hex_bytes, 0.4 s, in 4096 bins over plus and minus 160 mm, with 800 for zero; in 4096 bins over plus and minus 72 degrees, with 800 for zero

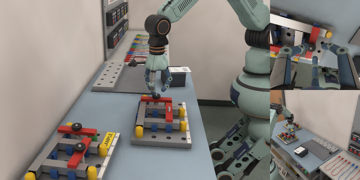R 83 412 927, 1 100 1, 35 -1 94, 43, tips 0 -30 146, 26 14 146, -25 15 146. Base. Camera 1370, 0 41 91, 100 0 0

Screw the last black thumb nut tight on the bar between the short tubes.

A03B5E73980480667DB2E8008008007FB80E801800800800800800800
